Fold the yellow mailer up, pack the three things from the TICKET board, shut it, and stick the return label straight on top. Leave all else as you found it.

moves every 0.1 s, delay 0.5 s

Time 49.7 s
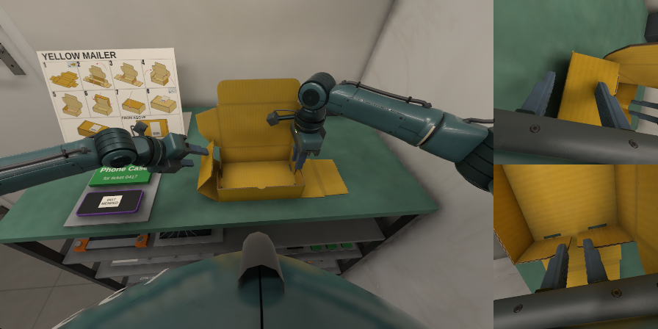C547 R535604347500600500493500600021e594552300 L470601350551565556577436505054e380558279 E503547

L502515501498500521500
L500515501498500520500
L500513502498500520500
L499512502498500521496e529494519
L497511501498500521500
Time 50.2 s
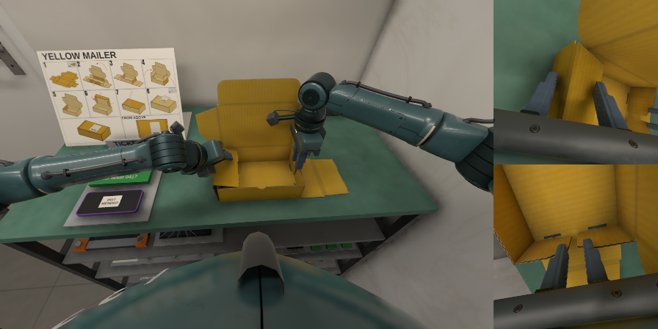C547 R535604347500600500493500600021e594552300 L484606350529574561591460506045e397563295 E503547

L494509501498500520497
L492508501498500520500
L490507501498500519483
L491505501
L493503501499500502490
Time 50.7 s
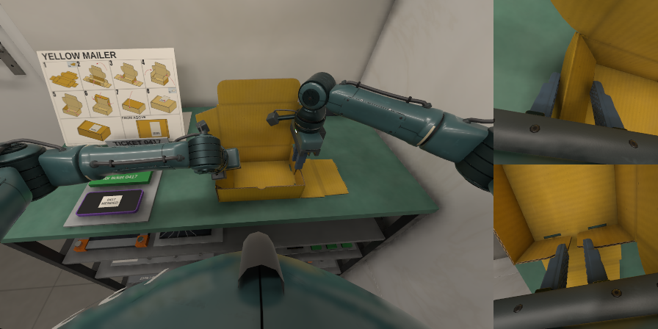C547 R535604347500600500493500600021e594552300 L484612350500581559600495507040e411562305 E503547

L497503501499499494490
L498502501500499489490
R501515500498500499500 L499501501500499486490
L500500501501499487491
L499500502500499493492
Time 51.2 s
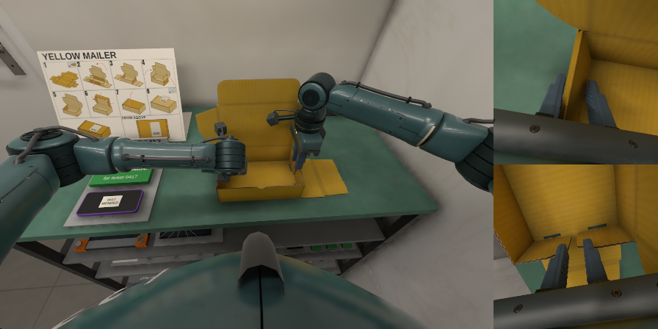C547 R535604347500600500493500600021e594553300 L481614350480579558598521506024e417561308 E503547

L498500502500499498500
L499500502
hold
L499500502500499500497
hold
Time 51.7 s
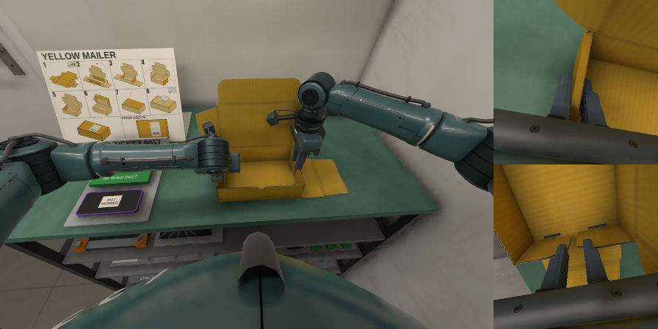C547 R535604347500600499493501600021e594552300 L481614350497581558600500505010e408562303 E503547

L499504502e500498501
L499511501
L499514501
L499518500
L499524499
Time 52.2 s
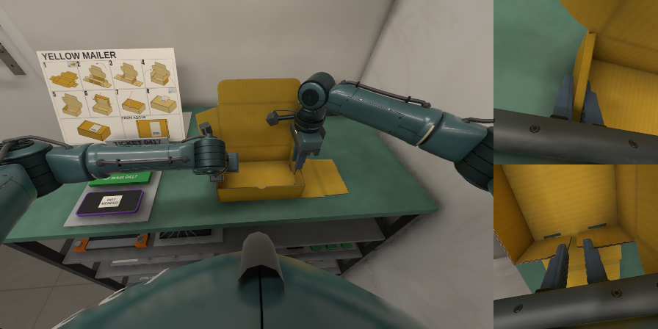C547 R535604347500600499493501600021e594552300 L481614350496582558600500506009e408562303 E503547

L499529499
L499529499
hold
L499527499498499500505
hold
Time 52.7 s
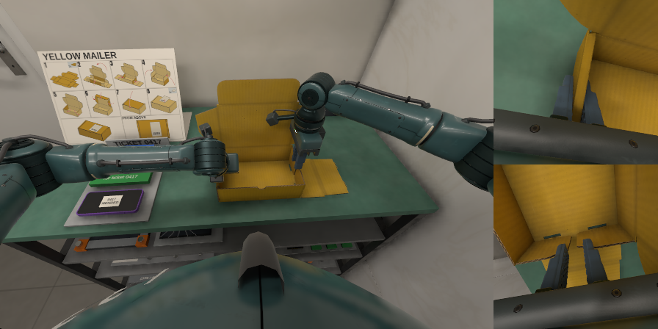C547 R535604348500600500493500600021e594553301 L481615350497580559600500506009e408563303 E503547

L499524500500499500500
hold
hold
hold
Re499510498
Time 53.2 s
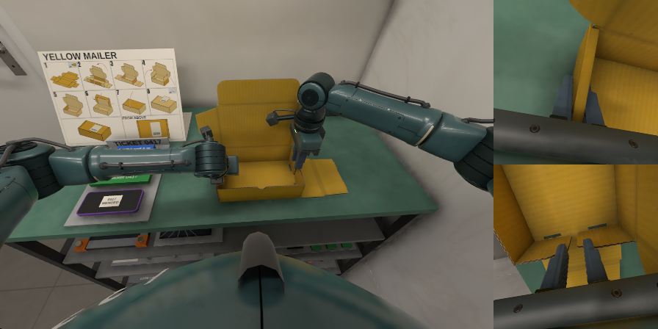C547 R535604348500600500493500600021e594553301 L481616350497581558600500506010e409563304 E503547

Re498516497
Re497520496
R502515500
hold
hold
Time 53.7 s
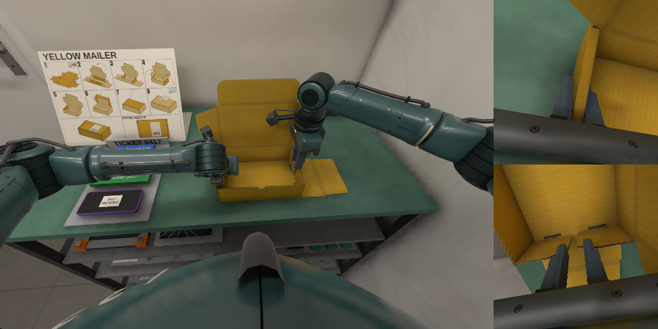C547 R535604348500600500493500600021e593553301 L481616350497582558600500506009e408563304 E503547

R505503500498501500496 L499517501
R510492500498503500495 L499513501
R512489501499510500500 L499511501
R513490502499517499500
R516497502499520499500
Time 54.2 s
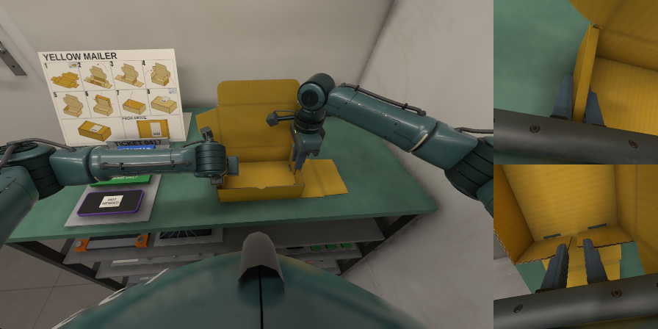C547 R535605348500600500493500600021e593557300 L481617350497582558600500506009e409564304 E503547

R519500502500520500496
R521502501500520500500
R521504501500520500500
R521506501500521500500
R520506501500520500500
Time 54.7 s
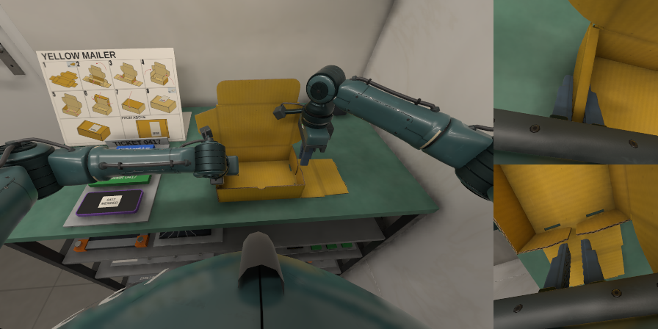C547 R540600347500600498510501600016e596556298 L481617350497582557600500506009e408563303 E503547

R520507501500520499500
R520508502500520499497
R519509502500520500500
R519509502500520500500
R518510501500520500500
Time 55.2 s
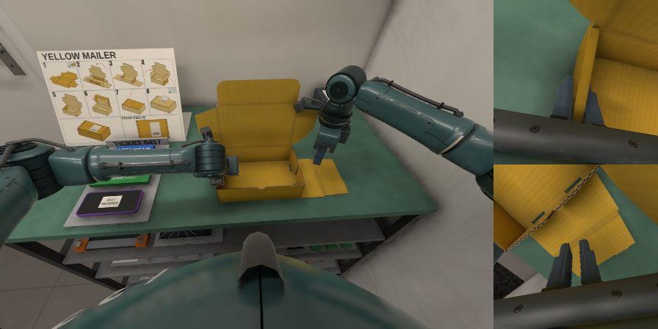C547 R551602347499600499545501589012e603557293 L481617349497582557600500506009e408563303 E503547

R518511502500521499500
R518512502499521499500e507501493
R518513502499520500503
R520514502500520500503
R522517502500520500490
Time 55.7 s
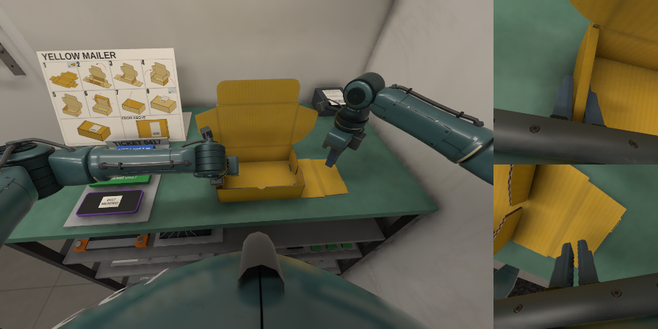C547 R561605347500600500574501568008e608559288 L481617349497582557600500506009e408563303 E503547

R520517502500520499500
R515516501500519499500
R509515501500517500500
R504514501500514500500
R499511501
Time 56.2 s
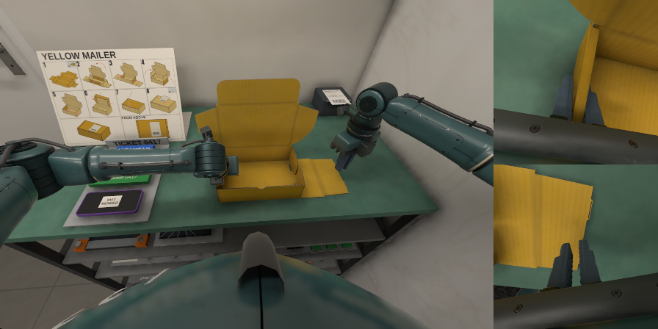C547 R571611348500600499593500536006e612560284 L481617349497582557600500506009e408563303 E503547

R495507501
R492504501500500500500
R490503501
R492503500
R495503500
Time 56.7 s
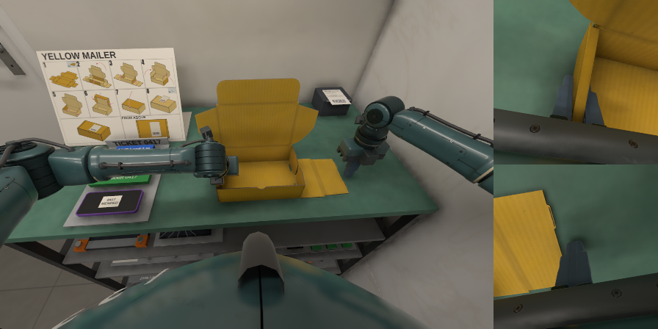C547 R576619348500600500600500507000e612563282 L481617349497582557600500506009e408563303 E503547

hold
hold
R496496501
R495489501
R492480502500499503500
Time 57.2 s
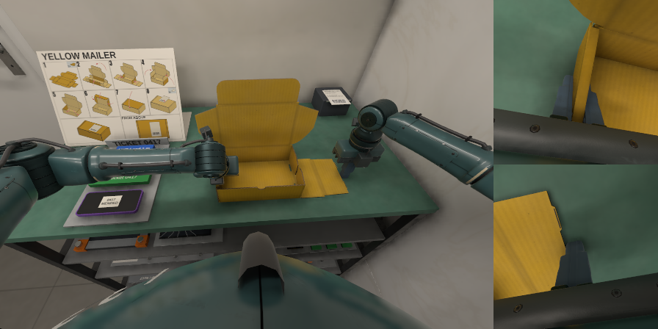C547 R574619348500600500600500506000e611564283 L481617350497582557600500506009e408563303 E503547

R487476501500499507500
R480475501499499510500
R474478500499500512500
R470485500499500514500e499498502
R467492500499499515500
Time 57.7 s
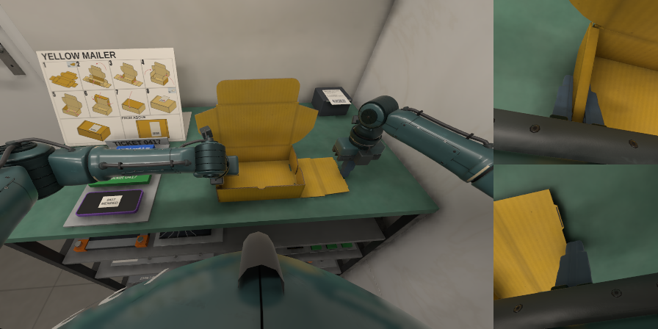C547 R573615348500600500600500506000e611562283 L481617350496582557600500506009e408563303 E503547

R467500500499499515500
R470506501500500513500
R484516506505502506500
R500525511511503498500
R513531510514504491500
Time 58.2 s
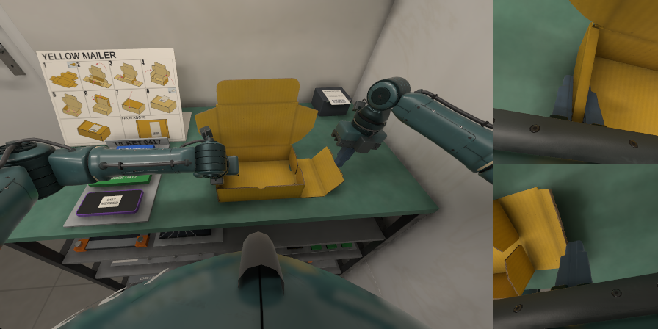C547 R561605348480598498598520507000e611561284 L481617350496582557600500506009e408563303 E503547

R516532506514503489500
R504522502509502492500
R491510500
R489502501
hold
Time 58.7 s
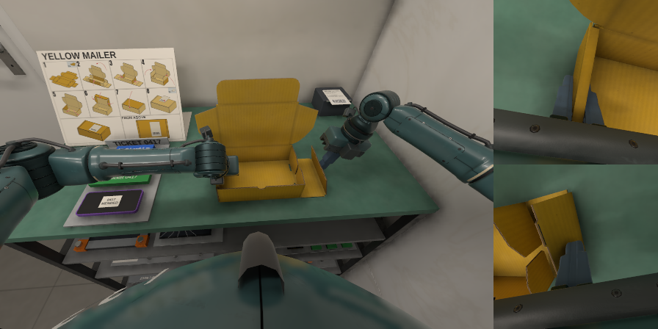C547 R556613351475596511597525507000e612566281 L481617350496582557600500506009e408563303 E503547

hold
R495494501502500508500
R493486502505500516500
R489479501506501519500
R485477500506502520510
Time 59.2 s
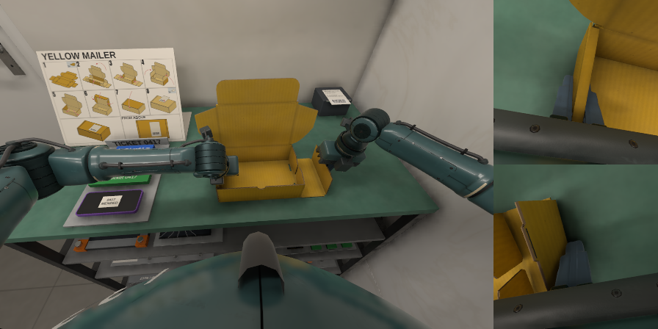C547 R556618351482596520598517506000e612568280 L480617350496582557600500506009e408563303 E503547

R481478500505503520507
R478483500505503520516
R474490499505503520500
R479496500505504518527
R501505502503503511500e506503486
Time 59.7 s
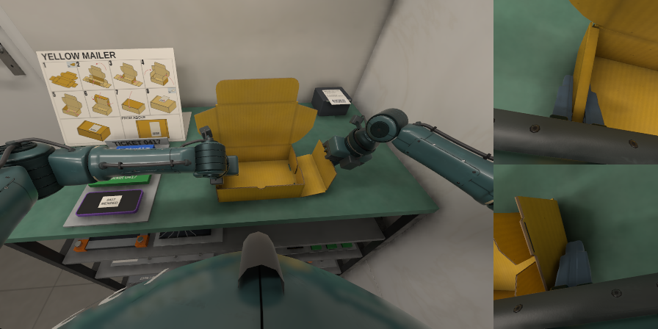C547 R554611351462588527592538506000e617568273 L480617350496582557600500506009e408563303 E503547

R525513504502502505524
R538510508502502501500
R538500510502502500512
R525485511
R512476510
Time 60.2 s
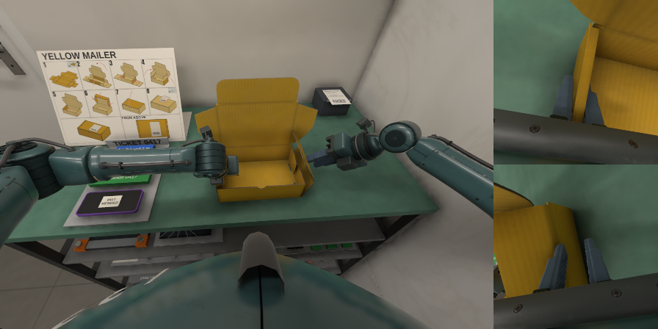C547 R546606350439570537577564506034e620571266 L481617350496582557600500506009e408563303 E503547

R503482507
R501493504
hold
R500501501
hold
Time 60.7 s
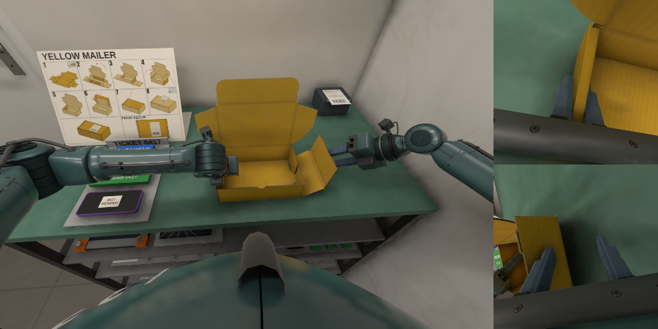C547 R561603355439569540576564506054e623568263 L481617350496582557600500506009e408563303 E503547

hold
R499502501
R499503501
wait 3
R483498501502501500500
R467495500504503500500
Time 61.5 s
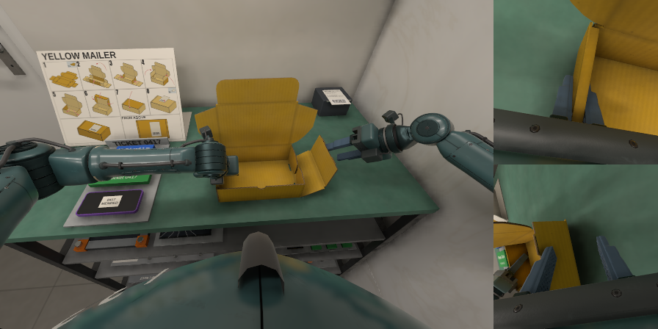C547 R561601355439569540576564506054e623567263 L481617350496582557600500507009e408563303 E503547

R459496499505504501500
R461501498505504500500
R465506498505504497500
R468509498505503493497
R469512498504502487500
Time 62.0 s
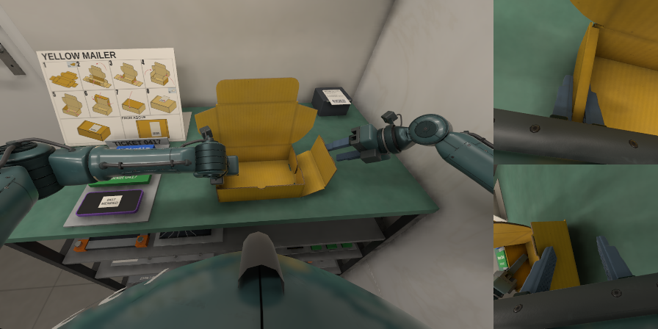C547 R557601355440568542576564506054e622568264 L480617350496582557600500507009e408563303 E503547

R470514498503501482500
R479514500503501480496
R490514501502500480492e482502522
R498515501501500479500e484499520
R500515501501500479500e484499519
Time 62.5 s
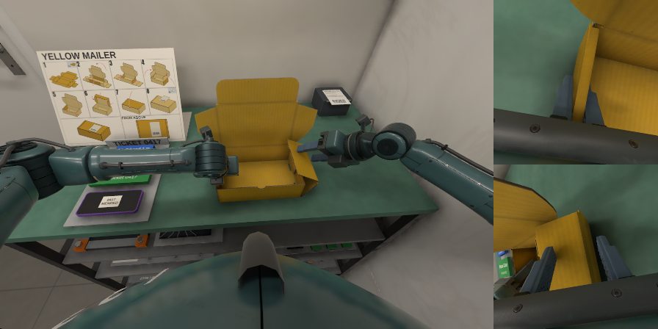C547 R538602354447567552581559506051e616573270 L481617350496582557600500507009e408563303 E503547

R501513502501500480500
R502511502500500480497
R503510502500500479500
R505510502501500479496
R508508501501500479500
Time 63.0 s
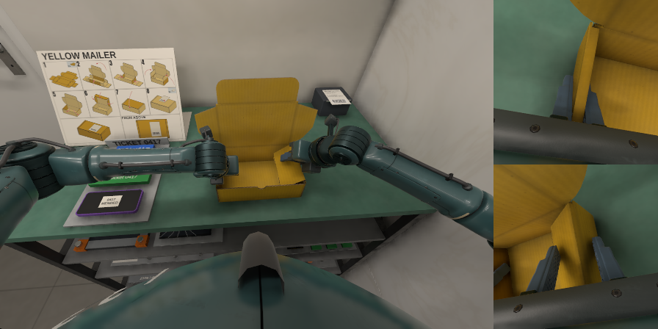C547 R531608353474578557596527508044e606575281 L481617350496582557600500507009e408563303 E503547

R510506501501500481483
R509504501
R506502502499500499490
R502501501499500507490
R502500501499501511490
